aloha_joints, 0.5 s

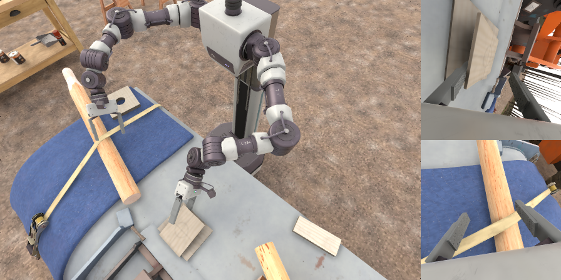R joints 99 26 -103 68 -40 20 -129, 720 -47 108, 35 60 -72, 92 -8 38, 98. L joints 77 55 -78 94 -50 -53 28, 700 413 64, 76 33 -56, 57 7 82, 81. Torso joints 795. Camera 694 645 875, -30 -42 -85, -76 65 -6
[1.336, 0.967, -1.366, 1.636, -0.867, -0.920, 0.495, 0.78, 1.726, 0.447, -1.794, 1.183, -0.692, 0.353, -2.250, 0.95, 0.795]

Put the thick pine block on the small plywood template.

[1.369, 1.000, -1.341, 1.823, -1.128, -0.979, 0.756, 0.93, 1.724, 0.435, -1.817, 1.111, -0.675, 0.370, -2.291, 0.95, 0.795]
